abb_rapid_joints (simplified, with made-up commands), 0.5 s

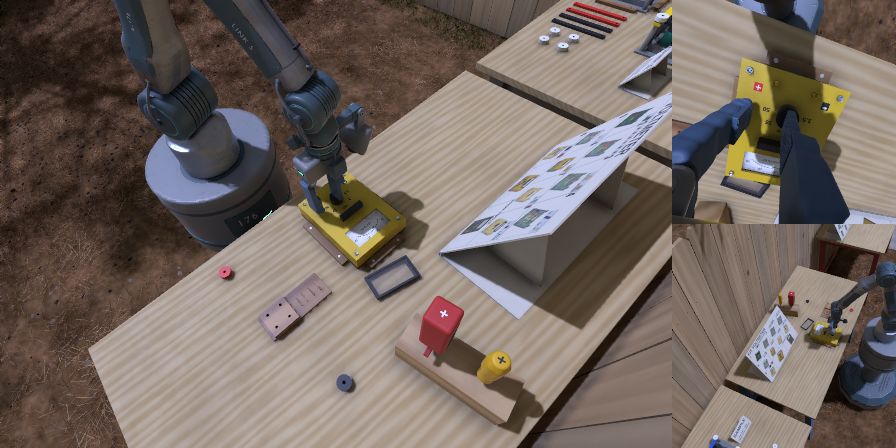R joints -24 12 135 1 32 21, 362 149 72, 1 1 -100, -4 100 1, 40. Torso joints 100. Base. Camera 791 -86 697, -49 25 -84, 62 78 -13
MoveAbsJ [-23.8,12.3,135.1,1.0,31.8,20.7], v10, fine, tool0;
g_MoveTo 39.6;
Set_torso [100.1];
Set_base [0.0,0.0,0.0];

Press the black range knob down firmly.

MoveAbsJ [-24.0,11.1,134.1,-0.2,34.3,20.8], v20, fine, tool0;
Set_torso [99.3];
